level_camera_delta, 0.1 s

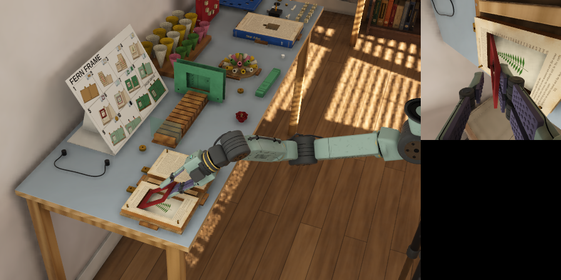R -105 1129 1159, -77 64 -2, 62 74 -26, 22. Base. Camera 1220, 1 63 77, 100 -1 0

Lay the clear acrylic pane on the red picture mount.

R506501497500500500500 B500500500
